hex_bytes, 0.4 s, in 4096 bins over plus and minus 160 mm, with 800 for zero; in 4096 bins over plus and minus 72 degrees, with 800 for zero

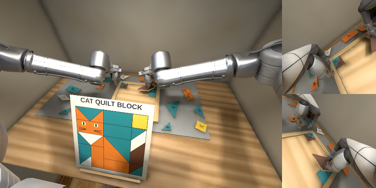R 38 450 520, 1 100 -1, -28 1 96, 1, tips 16 37 134, 17 61 136, 7 48 69, -11 45 61. L -145 463 559, 0 100 0, -18 0 -98, 11, tips 15 -31 135, 16 -71 135, 7 -46 76, -11 -44 69. Base. Camera 541, 0 71 70, 100 0 0

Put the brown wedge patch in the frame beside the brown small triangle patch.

D6A9CB8008097F9481FFF8008008008008008008008008008008008002AEA358067FE80A6E0E5E8008008007FC80F8048017FC81F800802813800800800
